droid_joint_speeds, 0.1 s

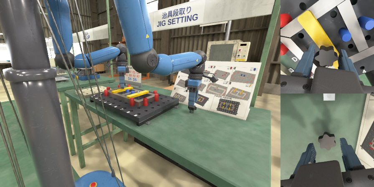R joints 12 9 88 0 -96 -112, 484 -305 63, 0 0 -100, 99 16 0, 54. L joints -17 -9 116 0 -107 -26, 360 130 110, -1 0 -100, -68 -74 1, 51. Torso joints 796. Base. Camera -187 -556 306, 69 66 -29, 69 -73 0

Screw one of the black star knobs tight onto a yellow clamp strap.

[0.00, 0.00, 0.00, 0.00, 0.00, 0.00, 0.43, 0.00, 0.01, 0.01, 0.01, -0.03, 1.95, 0.46, 0.000, 0.000, 0.000, 0.00]
